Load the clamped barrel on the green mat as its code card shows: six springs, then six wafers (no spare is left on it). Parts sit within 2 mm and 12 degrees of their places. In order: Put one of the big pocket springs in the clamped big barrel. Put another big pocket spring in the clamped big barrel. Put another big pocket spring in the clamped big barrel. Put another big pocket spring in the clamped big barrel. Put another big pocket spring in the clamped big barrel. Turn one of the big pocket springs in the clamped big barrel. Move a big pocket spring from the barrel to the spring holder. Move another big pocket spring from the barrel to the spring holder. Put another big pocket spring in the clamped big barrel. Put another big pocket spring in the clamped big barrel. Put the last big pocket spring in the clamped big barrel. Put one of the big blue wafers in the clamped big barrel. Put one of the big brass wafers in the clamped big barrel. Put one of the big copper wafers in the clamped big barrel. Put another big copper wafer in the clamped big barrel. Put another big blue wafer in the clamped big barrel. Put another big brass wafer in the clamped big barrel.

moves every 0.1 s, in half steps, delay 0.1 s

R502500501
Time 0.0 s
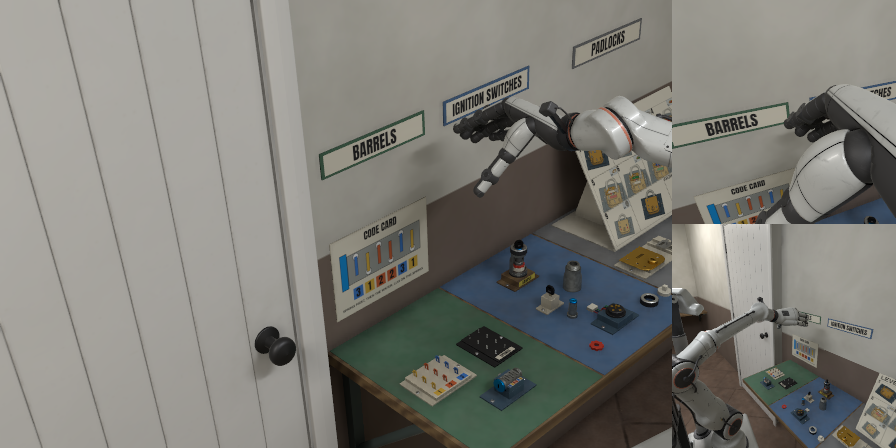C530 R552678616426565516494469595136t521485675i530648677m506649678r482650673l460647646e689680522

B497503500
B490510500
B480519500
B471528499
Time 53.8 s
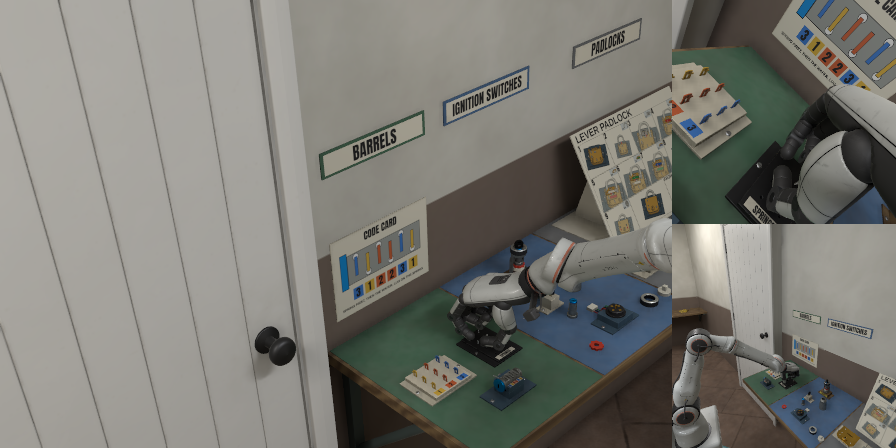C530 R553784614485598510418482554000t524551655i526583657m509561606r486557594l470555584e631678512

Rt500504500i501495500
Rt500504500i501495500
Ri501495500
Rt500504500
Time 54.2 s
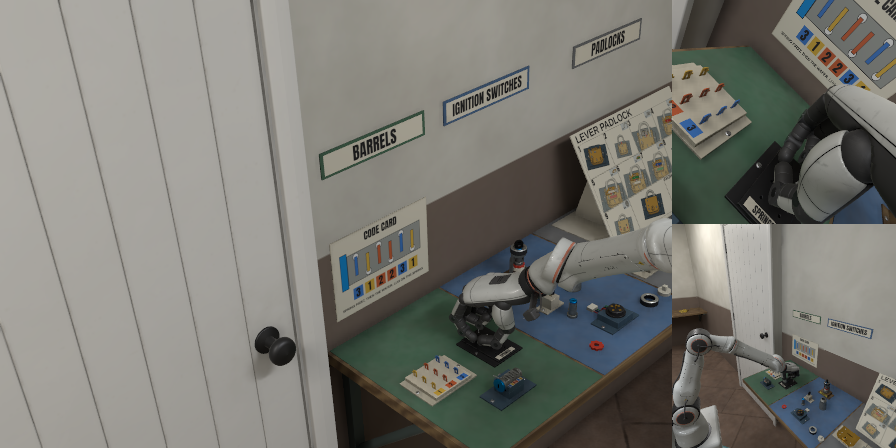C530 R553784614485598510418482554000t524556655i527577657m509561606r486557594l470555584e631678512

Rt500502498i500497498m500500499r500500499l501500499
Rt500503498i500497498m500500496r500500496l501501497
Rt501503498i501496498m500499495l501501496
Rm500500495r500500496l500500496
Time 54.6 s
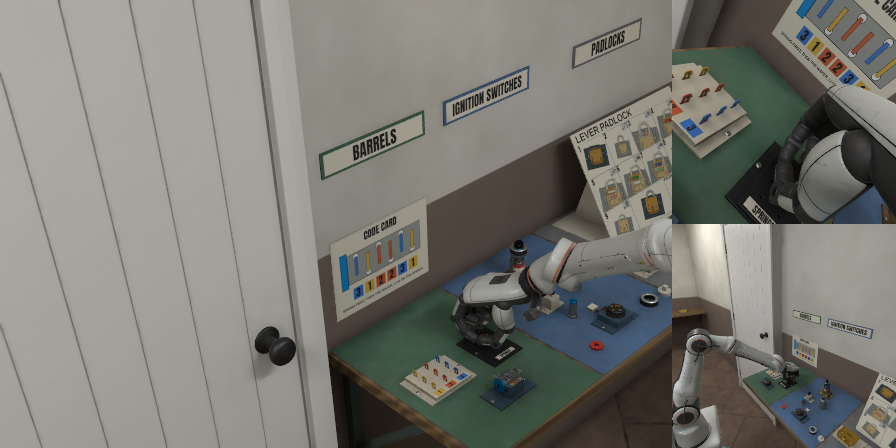C530 R553784614485598510418482554000t524557655i526575657m509562603r486557591l470556582e631678512

Rm500500495r500501496l500500497
R502498499l500501497
R502496501m500501497r500501497
R502494501r500501498
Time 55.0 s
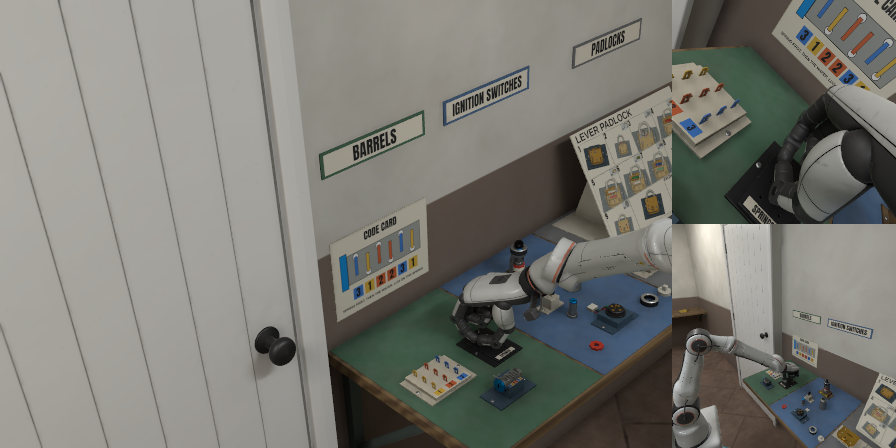C530 R553784614485598510418482554000t524557655i527575657m509562597r486558587l470557578e631678512

R502494501
R502492499m500500499
R502490499
R502480499
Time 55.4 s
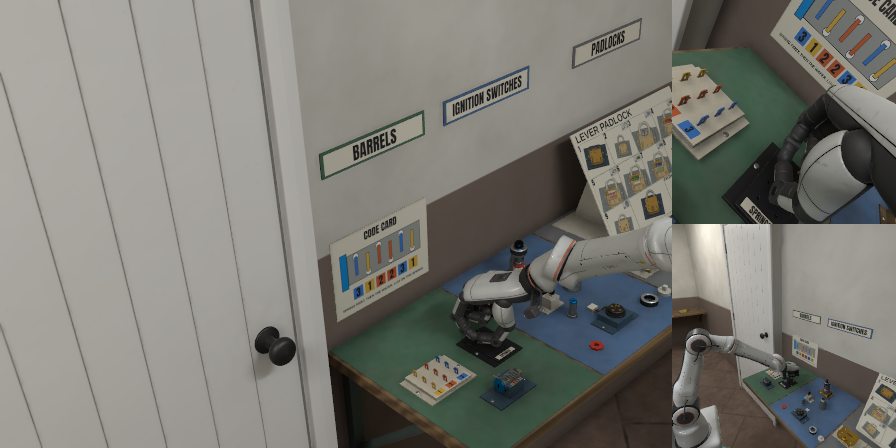C530 R553783614485598510418482554000t524557655i527575657m509562596r486558585l470557577e632678511

R502472501
R502466501
R504468501
R502478501
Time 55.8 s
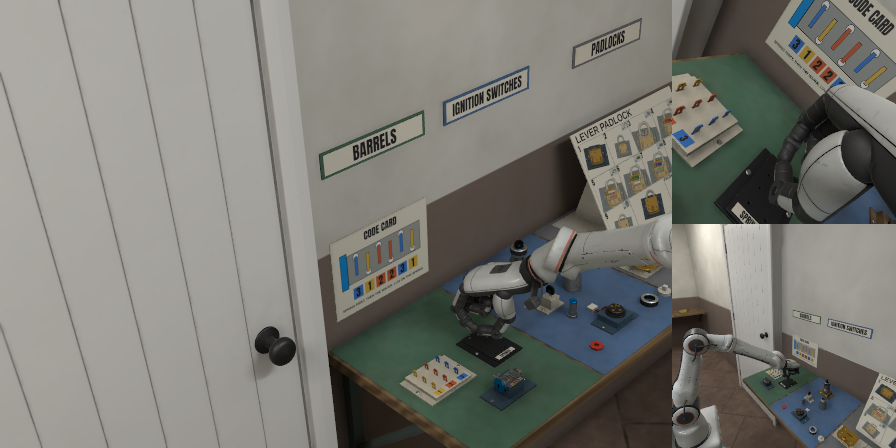C530 R553776614485598510418482554000t524557655i527575657m509562595r486558585l470557577e633677509

hold
hold
hold
R504482495
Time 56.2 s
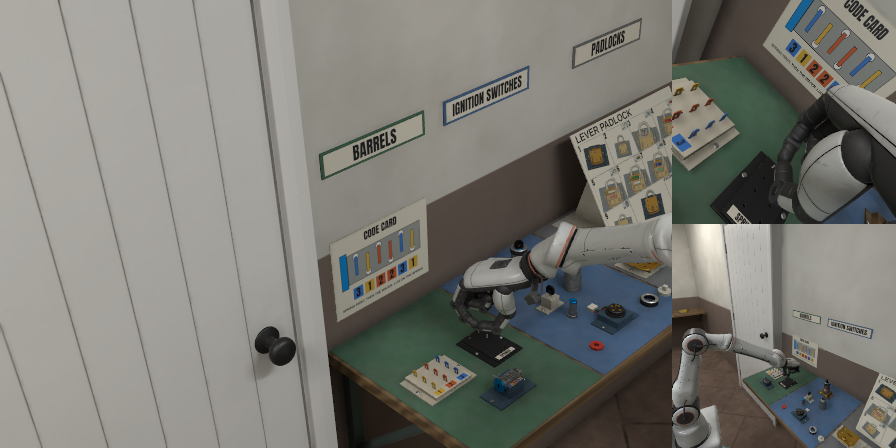C530 R553776614485598510418482554000t524557655i527575657m509562595r486558585l470557577e633677509

R507464492
R508440486499500504500
R506426479496502507500
R504412474494504513500
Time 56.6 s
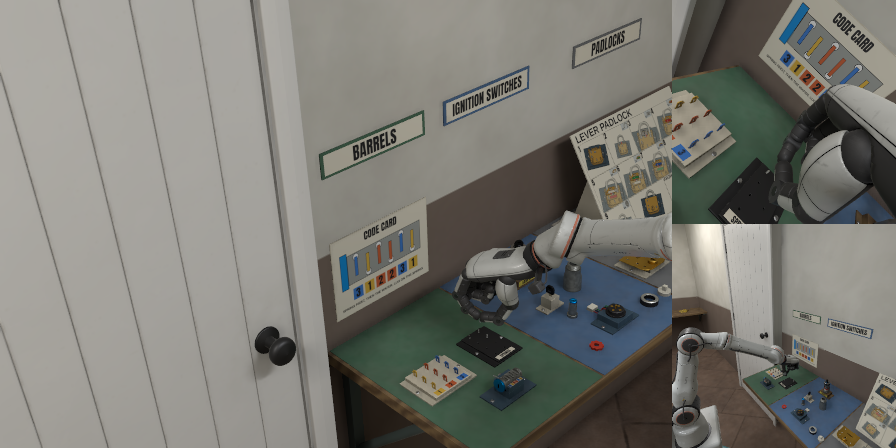C530 R554767612483598510418481554000t524557655i527575657m509562595r486558585l470557577e635675505

R501408469491504516500
R500402466488504519500
R500402466487504521500
R500402466489504524500
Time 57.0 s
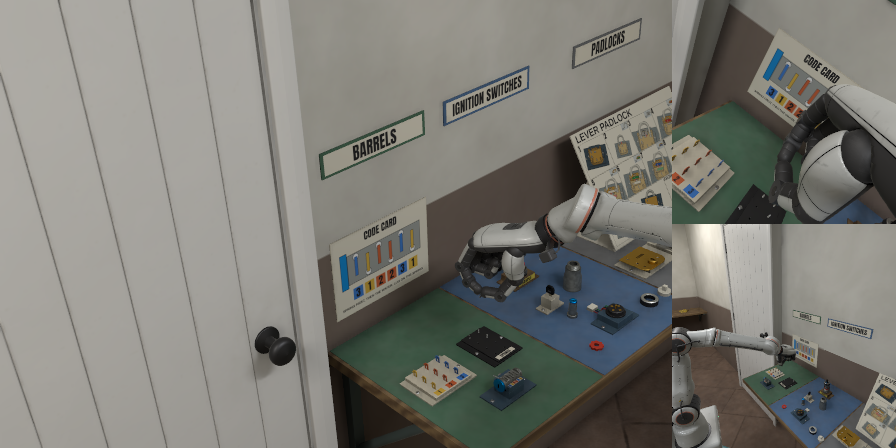C530 R553746605471596504423474558000t524557655i527575657m509562595r486558585l470557577e640674495

R498402466489504524500
R498402466487504523500
R498402466487504523500
R498404466487504523500
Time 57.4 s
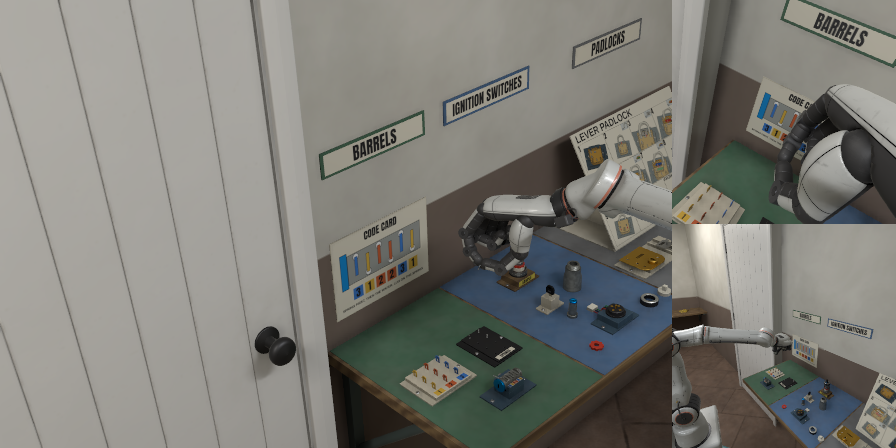C530 R552724597454589498431466564000t524557655i527575657m509562595r486558585l470557577e643673486

R498404466487504523500
R498406466489504524500
R498406466489504522500
R498404466489504522500
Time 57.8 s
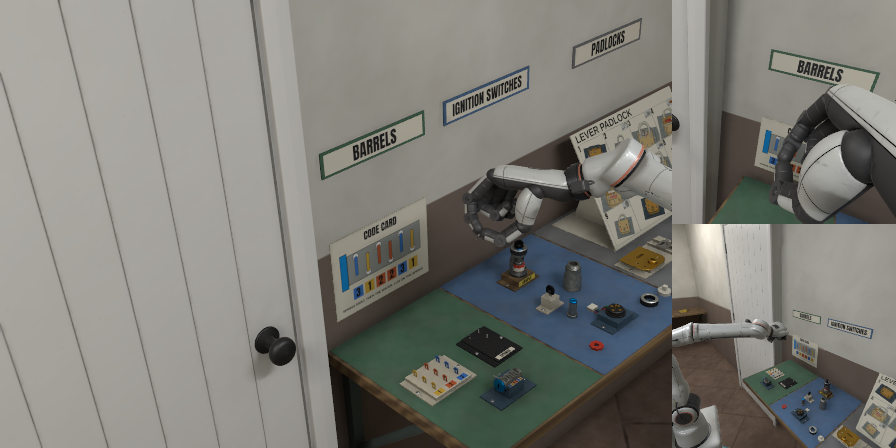C530 R550700588438578492441459569000t524557655i527575657m509562595r486558585l470557577e647674477

R498406466489504524500
R498418470489504522500
R497432474490504518500
R498450480492502512500
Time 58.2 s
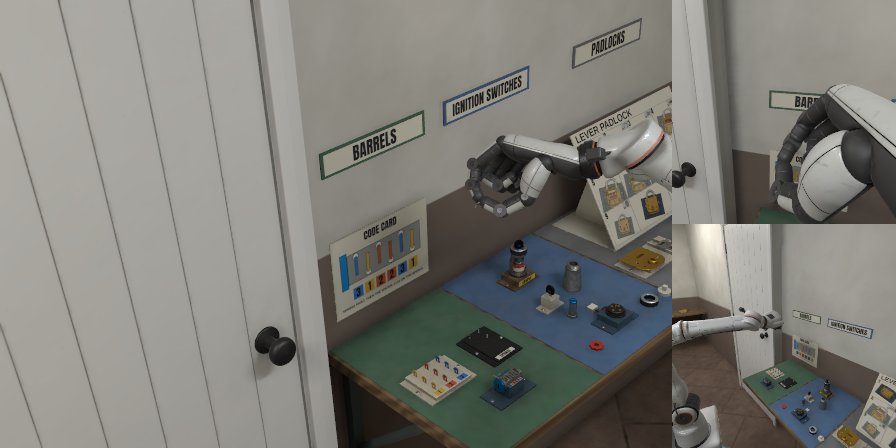C530 R549683582427568489449456574000t524557655i527575657m509562595r486558585l470557577e648674472

R500466487496502507500
R501482496499500504500
R501494498
R502500501499500502500
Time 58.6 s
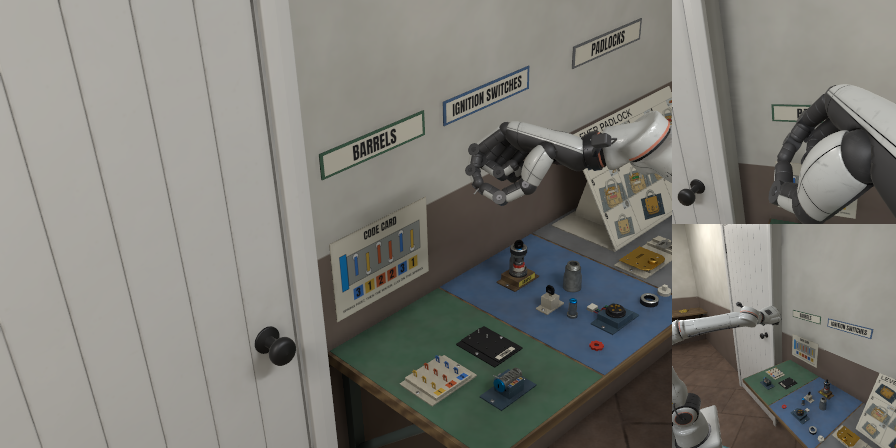C530 R548676579424564489451456575000t524557655i527575657m509562595r486558585l470557577e649675470

hold
hold
R502486492496498501500
R505468485491498502500
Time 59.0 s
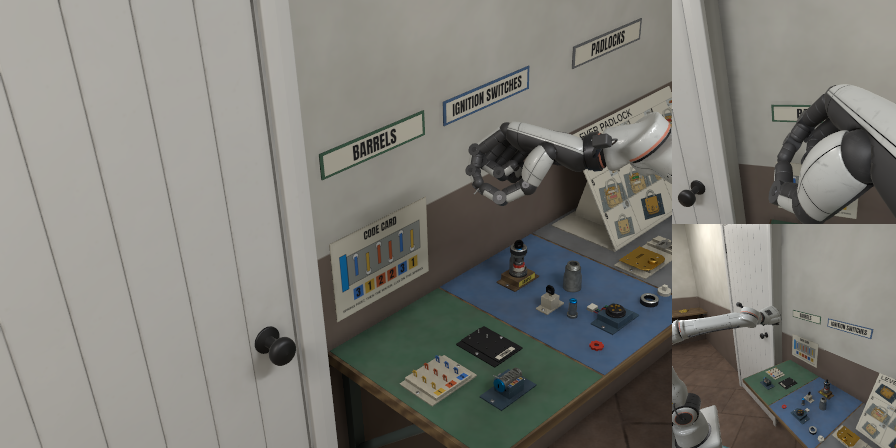C530 R548676579424563488452456576000t524557655i527575657m509562595r486558585l470557577e649675470

R507448475487498502500
R510434466485496502500
R511420457480494502500
R511414455478492504500
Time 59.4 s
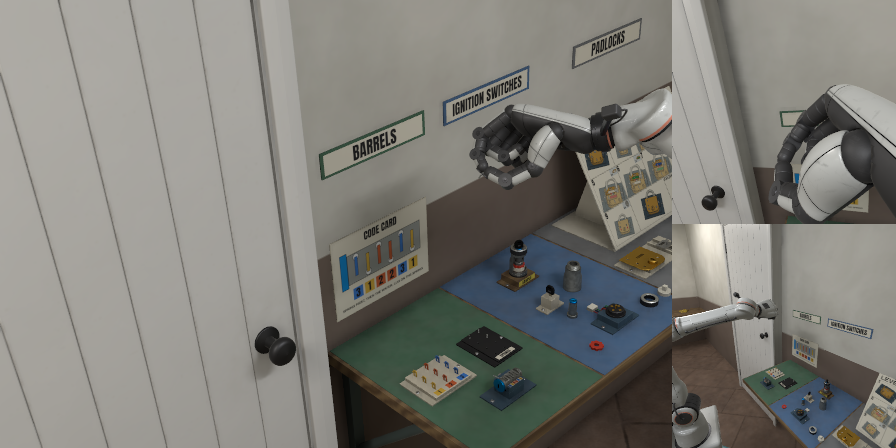C530 R549664572423560480451463579000t524557655i527574657m509562595r486558585l470557577e649675470

R511410455476492503500
R514408454475492505500
R512408452475492505500
R512410452475492505500
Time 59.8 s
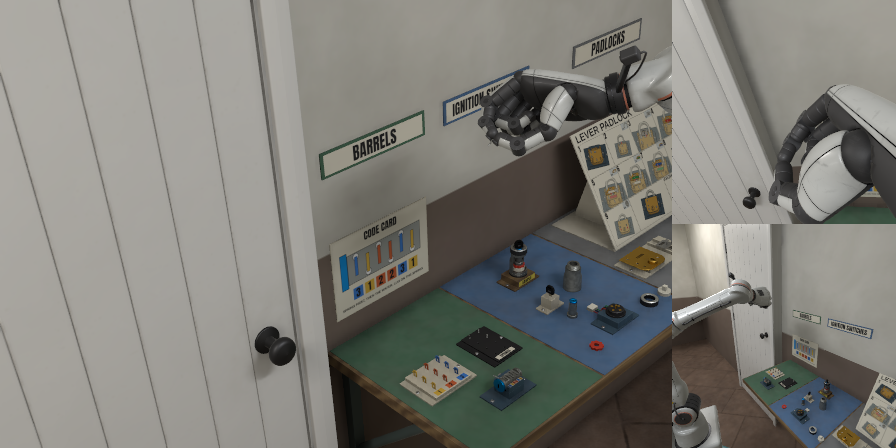C530 R552642559423552464447478582000t524557655i527574657m509562595r486558585l470557577e647674474

R512410453476492503500
R512410453476492503500
R512410453475492505500
R511414455477492506500
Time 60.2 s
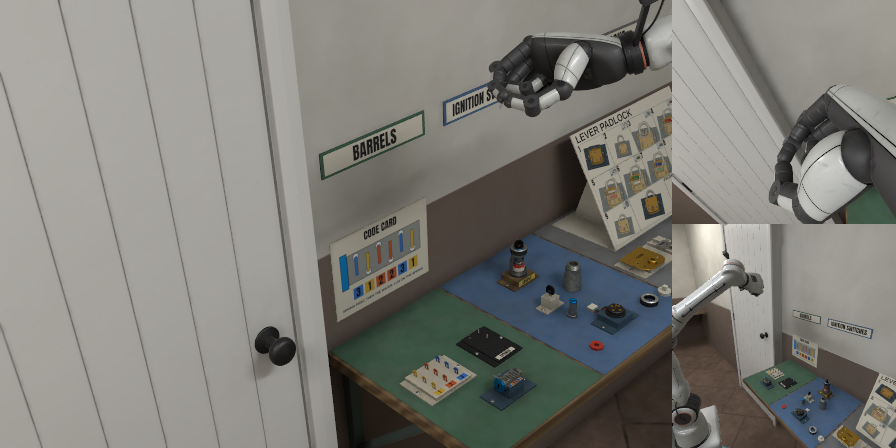C530 R554622548423542451443492582000t524557655i527574657m509562595r486558585l470557577e645673482

R510422459479492506500
R507434464482494505500
R506452475486496504500
R505466483491496503500
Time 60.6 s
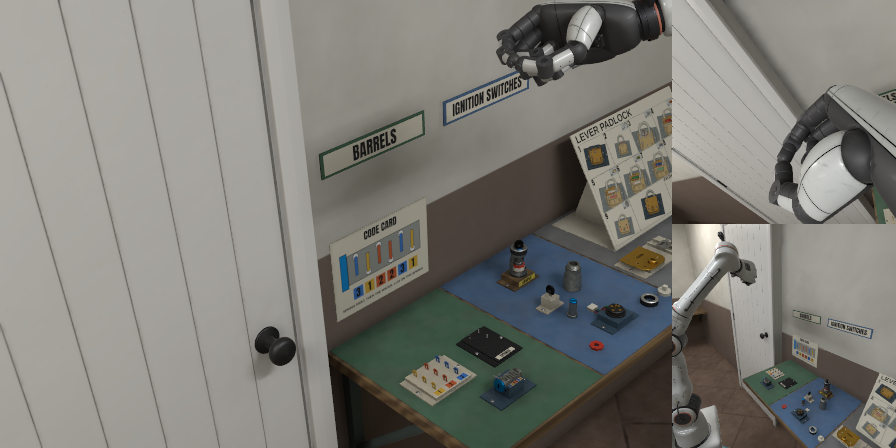C530 R556607540424533444441501581000t524557655i527574657m509562595r486558585l470557577e642673491

R502482492
hold
hold
hold
